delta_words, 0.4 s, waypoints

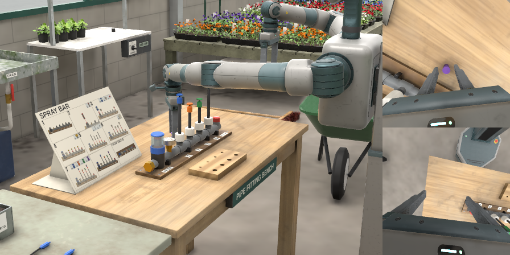R 342 572 2602, 0 100 0, -44 0 -90, 128. L -73 805 2418, 0 100 0, -20 1 98, 51. Base. Camera 842, 0 31 95, 100 0 0

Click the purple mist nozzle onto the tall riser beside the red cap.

R right 0 tipaway 0 L down 3 tipaway 0 close 51 B500500500
